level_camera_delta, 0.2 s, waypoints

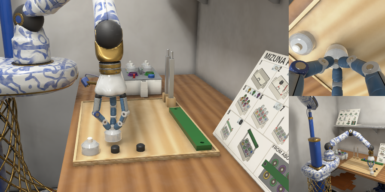R -90 324 831, 2 100 -2, 86 -1 51, 10, tips 0 -14 146, 10 5 145, -11 7 146. Base. Camera 394, 0 28 96, 100 0 0

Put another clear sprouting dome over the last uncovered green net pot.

R507480536500500500491t500505498i496497498m506495497 B500500500
